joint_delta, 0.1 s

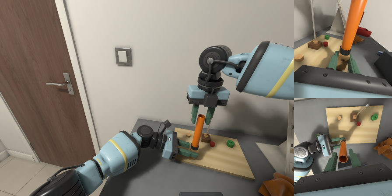R joints 140 31 -95 80 -75 97 -125, 578 -189 203, 1 0 -100, -11 -99 0, 36. L joints 94 -4 -66 43 133 -58 93, 575 -189 51, -19 -96 -19, -98 19 0, 28. Torso joints 354. Base. Camera 223 0 466, 90 0 -45, 0 -100 0

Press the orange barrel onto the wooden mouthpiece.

R500500500499500500499499 L501501497499498499502472 B500500500
